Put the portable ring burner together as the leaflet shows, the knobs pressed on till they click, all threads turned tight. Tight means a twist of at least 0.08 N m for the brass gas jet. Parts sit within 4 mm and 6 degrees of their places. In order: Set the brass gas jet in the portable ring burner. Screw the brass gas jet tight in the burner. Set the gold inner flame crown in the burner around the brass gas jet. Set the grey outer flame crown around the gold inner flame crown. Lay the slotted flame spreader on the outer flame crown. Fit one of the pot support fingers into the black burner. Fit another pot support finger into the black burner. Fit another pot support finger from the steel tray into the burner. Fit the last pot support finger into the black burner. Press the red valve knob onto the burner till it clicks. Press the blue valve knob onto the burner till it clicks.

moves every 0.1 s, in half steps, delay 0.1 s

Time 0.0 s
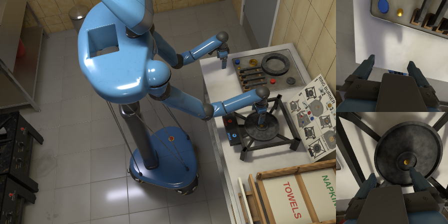C556 R584902495500600500520500402094e507857480 L541902605500600500520500402094e468867585

hold
E510493
E533478
E559461
E572453
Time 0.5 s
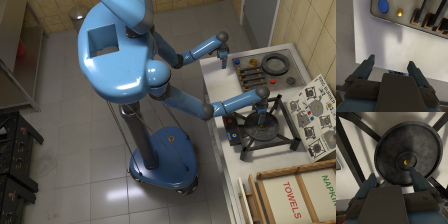C556 R584902495500600500520500402094e507857480 L541902605500600500520500402094e468867585

E562459
hold
hold
hold
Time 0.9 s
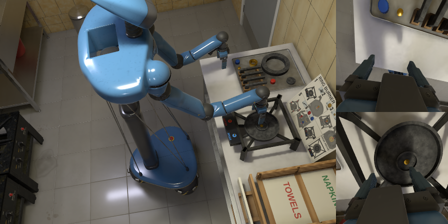C556 R584902495500600500520500402094e507857480 L541902605500600500520500402094e468867585

hold
hold
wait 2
R474488496501500498500 L500500500501500498460
R446476489500500494500 L500500500501500498460
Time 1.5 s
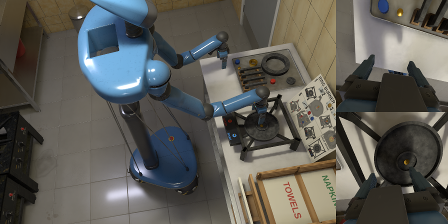C556 R582901494501600500520500402094e505859479 L541902605500600500520500402094e467867585

R424474484502500484500 L498498499502500496460
R412474483505500476500 L498496499502500496460
R400478481506500474500 L498498499500498494469
R388484478505500478500 L500500500500498494500
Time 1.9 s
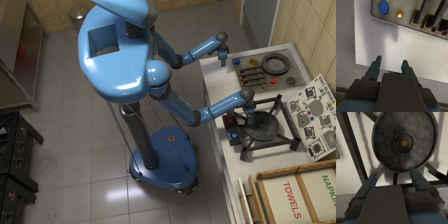C556 R564895491517599503520500402094e482870475 L542902605504600501521500402044e466868585

R378492476503500486500 L502500501502498496500
R374500476500500494500 L502498501502498496500
R374508475500500500500 L502500501502496496500
R372518474500500506500 L500500500501494498500
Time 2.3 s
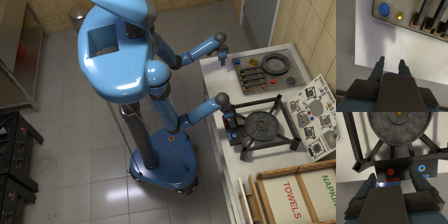C556 R537895486524597504520499402094e454875470 L542902605507600502523500403042e465868584

R370526475497500512500 L500500500500494500500
R370534475497500518500 L500500500500496500500
R372540476495500522500 L500500500500496500500
R374546475496500526500 L500500500500496500500
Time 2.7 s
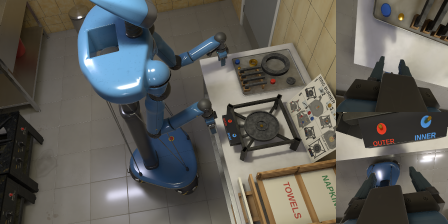C556 R508902480512599502520500402094e428872464 L542902605507600502527500404042e465868584

R382548478495500522500 L500500500498496499500
R394548480497500514500 L500498500498496499500
R414538482499500508500
R440526488 L498500499500498500500
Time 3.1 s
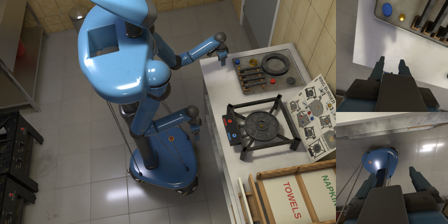C556 R485912476500600500520500402094e407863460 L542902605507600501529499404042e465868584

R465516495 L500500500
hold
hold
hold
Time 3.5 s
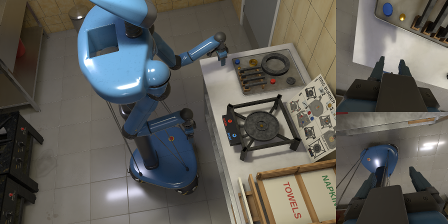C556 R481914475500600500520500402094e403860459 L542902605507600502530499405042e465868584

hold
B502500496
R498500499 B507498483
B514496466
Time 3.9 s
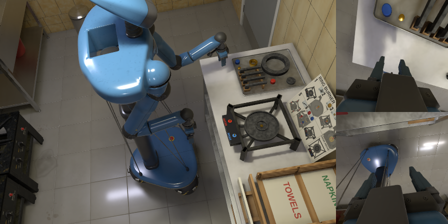C556 R481914474500600500518500402094e403860459 L544902603507600501528499404042e467869583

B521495451
B526494441
B528492436
B527492437
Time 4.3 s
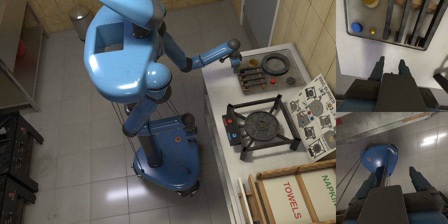C556 R484914464500600500501500400094e404860463 L569902580507600500511499401042e489868574

B524494444
B518496457
B511497473
B503499489
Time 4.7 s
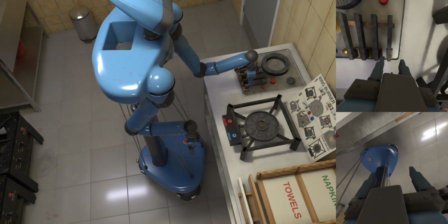C556 R485914455500600500488500401094e405860465 L585902558507600500497500400042e504868564

hold
hold
hold
hold
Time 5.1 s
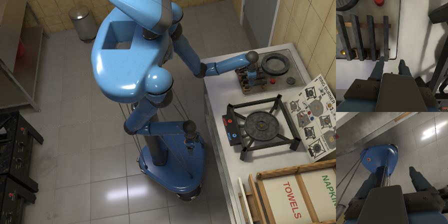C556 R484914456500600500487500401094e405860465 L583902559507600499497499400042e504868564

hold
L499500522500498500500
L491500554500496498500
L483500583500492496500
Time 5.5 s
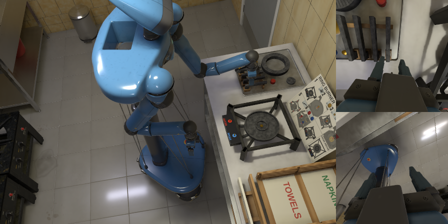C556 R485914455500600500487500401094e405860465 L583902564507600499499500400042e503869565

L480500605500488498500
L479500615500486500500
L481502615502486500500
L479512613502486506500
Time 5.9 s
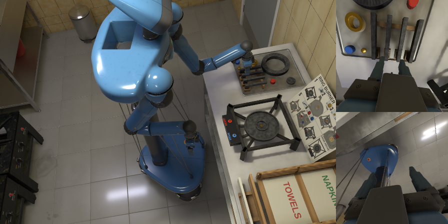C556 R484914455500600500487500401094e405860465 L579902588509600500508499400042e500870572

L478524607499486510500
L481542593499486510500
L486556573499488510500
L491556546
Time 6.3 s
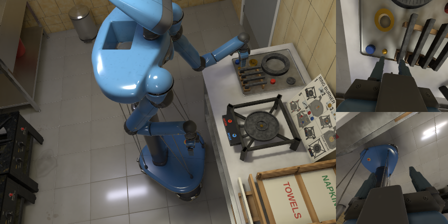C556 R484914455500600500487500401094e405860465 L575911608501600499518499402042e502868579

L497548520502496502500
L498532504
L500518498
L500508498
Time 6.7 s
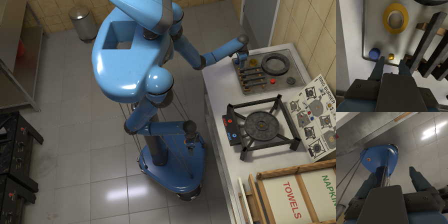C556 R484914455500600500487500401094e405860465 L575919611500600500520500402042e502868580

L500504500
hold
hold
hold
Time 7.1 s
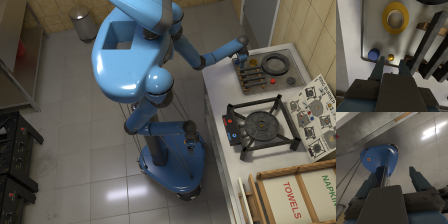C556 R484914455500600500487500401094e405860465 L575919611500600500520500402042e502868580

hold
hold
hold
L498498500
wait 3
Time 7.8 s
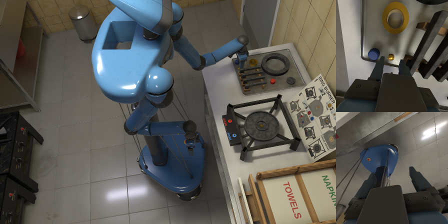C556 R484914455500600500487500401094e405860465 L574919611500600500520500402042e501869580

L498512502
L496524502
L496530502
L498528502
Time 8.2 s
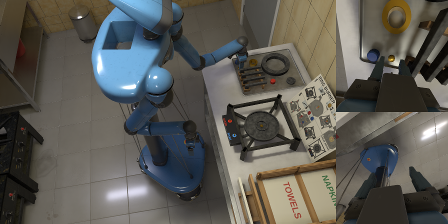C556 R484914455500600500487500401094e405860465 L574923611500600500520500402042e501869580

L498522502
L498516500
hold
L500502500
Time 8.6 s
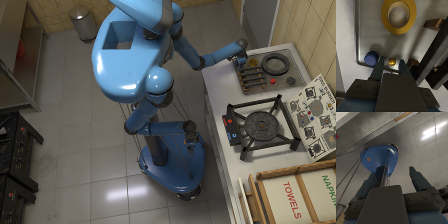C556 R484914455500600500487500401094e405860465 L574927612500600500520500402042e500869580

L500500500500500500460
L500500500500500500460
L500500500500500500460
hold
L500500500500500500474
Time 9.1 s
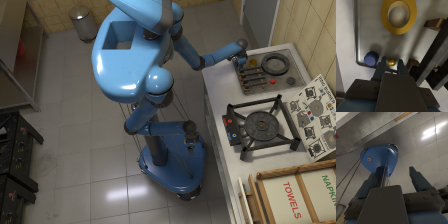C556 R484914455500600500487500401094e405860465 L574927612500600500520500402021e500869580

hold
hold
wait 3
L500484500500498500500
L500464498500496500500
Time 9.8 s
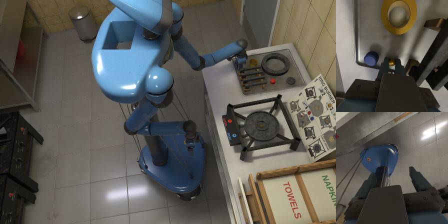C556 R484914455500600500487500401094e405860465 L574926612500600500521500402021e500869580

L500438496500488500500
L502418492500478498500
L505400476503470490500
L511396455505462482500
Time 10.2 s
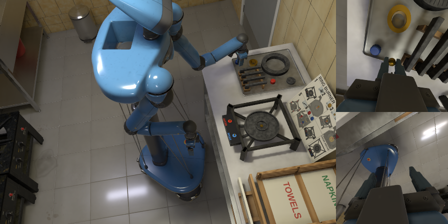C556 R484914455500600500487500401094e405860465 L574909609504600501535500406021e500869579

L514412427501456476500
L520434403497454476500
L519462387491452481500
L519482379487450489500
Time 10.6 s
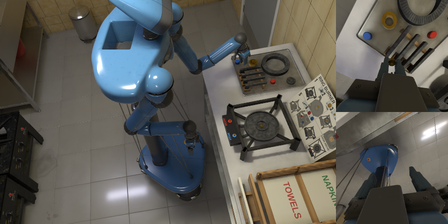C556 R484914455500600500487500401094e405860465 L578894589519598504565491424021e496871572

L517494375482446495500
L517500375480446499500
L517502375480446501500
L517500373482444503500
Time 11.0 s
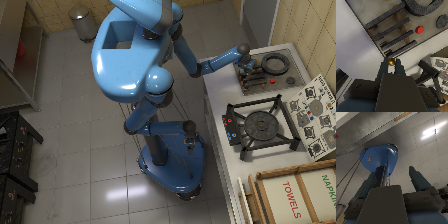C556 R484914455500600500487500401094e405860465 L581893562520598499589482458021e498871565

L515500373484444505500
L515500375484444507500
L515500375485444509500
L515500375489446511500
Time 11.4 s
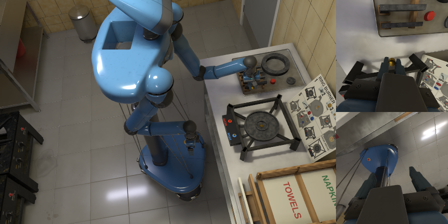C556 R484914455500600500487500401094e405860465 L584893535515599496599485501021e505868556

L515500377493448514500
L513500377495450514500
L513502377499452516500
L513504379503456516500
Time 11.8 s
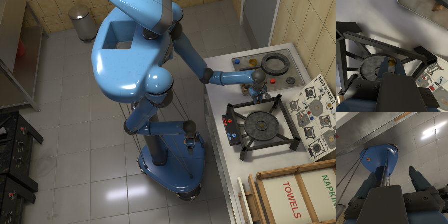C556 R484914455500600500487500401094e405860465 L587894508505600498592496538021e516859543

L513508385503462510500
L512516397500466504500
L508526424498476502500
L505530454498486500500
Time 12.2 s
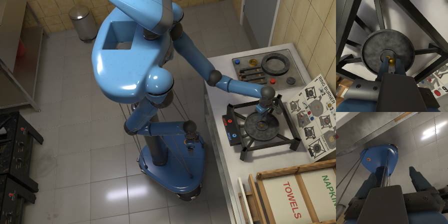C556 R484914455500600500487500401094e405860465 L589897486500600500580500560021e523848530

L503526480
L502520496500498500500
L502512500
L500506500
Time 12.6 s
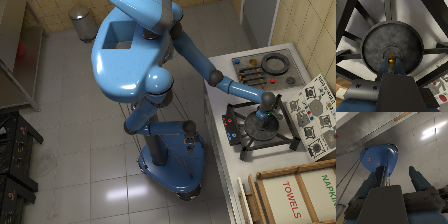C556 R484914455500600500487500401094e405860465 L590902483500600500578500562021e524847528

L500502500
hold
hold
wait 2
L500502500
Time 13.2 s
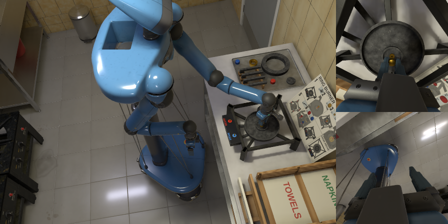C556 R484914455500600500487500401094e405860465 L590902483500600500578500562021e524847528

L500506500
L500508500
L500508500
L500508500
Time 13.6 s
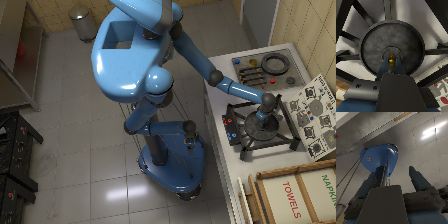C556 R484914455500600500487500401094e405860465 L590904483500600500578500562021e524847528

L500508500
L500508500
L500508500
L500510500
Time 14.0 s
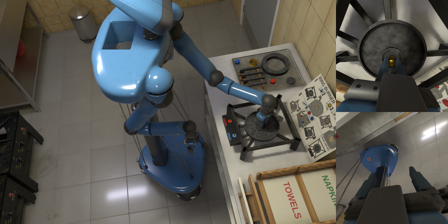C556 R484914455500600500487500401094e405860465 L590906483500600500578500562021e524847528

L500510500
L500508500
L500506500
L500506500
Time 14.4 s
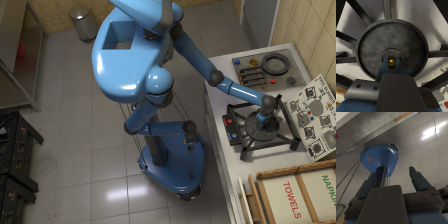C556 R484914455500600500487500401094e405860465 L590908483500600500578500562021e524847528

L500508502
L500506502
L500502500500500498500
hold
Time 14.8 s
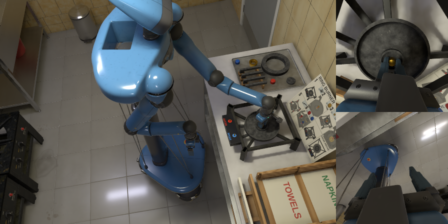C556 R484914455500600500487500401094e405860465 L590909483500600500578500562021e524847528

hold
L500500500500526500500
L500500502500558500500
L500500502500584500500
